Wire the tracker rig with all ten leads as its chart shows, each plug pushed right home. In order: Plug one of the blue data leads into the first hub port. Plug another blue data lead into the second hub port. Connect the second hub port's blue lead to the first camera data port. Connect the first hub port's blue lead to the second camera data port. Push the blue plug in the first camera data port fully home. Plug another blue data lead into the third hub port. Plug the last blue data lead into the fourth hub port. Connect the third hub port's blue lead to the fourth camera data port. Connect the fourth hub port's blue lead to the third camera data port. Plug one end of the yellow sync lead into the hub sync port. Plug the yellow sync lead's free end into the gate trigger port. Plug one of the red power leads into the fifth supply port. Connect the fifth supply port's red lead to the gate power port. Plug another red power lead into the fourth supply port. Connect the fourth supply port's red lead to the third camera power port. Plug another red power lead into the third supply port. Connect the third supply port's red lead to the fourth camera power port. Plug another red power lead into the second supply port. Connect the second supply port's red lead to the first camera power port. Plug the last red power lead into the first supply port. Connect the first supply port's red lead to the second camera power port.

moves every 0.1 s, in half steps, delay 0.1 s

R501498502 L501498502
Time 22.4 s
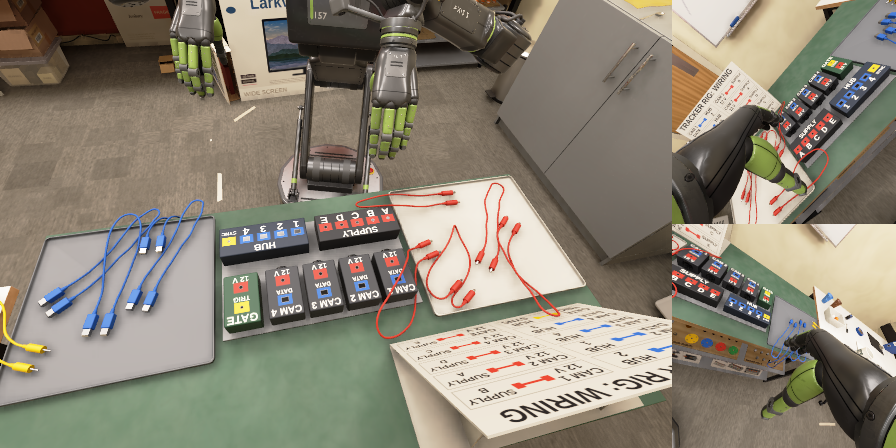C555 R442590406500600499493499400096t515488623i521606624m504606625r487607622l472604602e383572466 L523593371500600500509500600096t515512623i521394624m504394625r487393622l472396602e591576422

R501494502 L501494502
R501482502e500484500 L501482502e500484500
R502466503e500468500 L502466503e500468500
R502454503e501458497 L504452502e500458500
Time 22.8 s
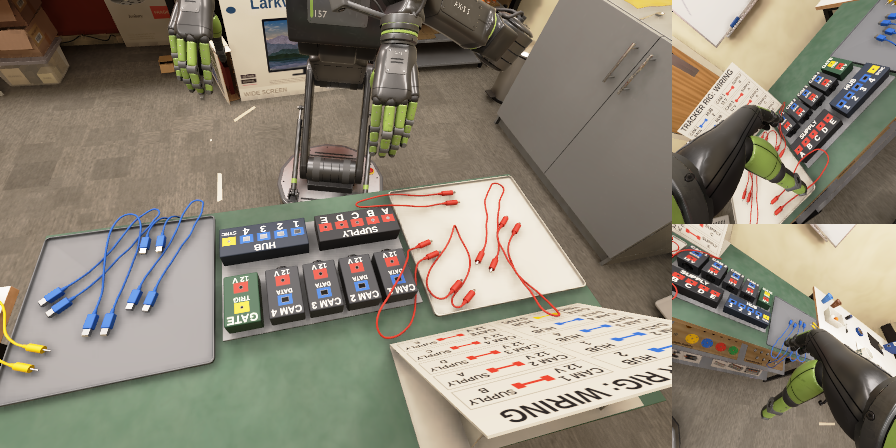C555 R442586406500600499493499400096t515488623i521606624m504606625r487607622l472604602e383569466 L523589371500600500509500600096t515512623i521394624m504394625r487393622l472396602e590572422

R501446502e502454496 L503446501e497454499
R503446501e502454496 L501448502e497452499
R503452501e501454497 L501452502e500454500
R502452503e502454499 L502452503e500456500
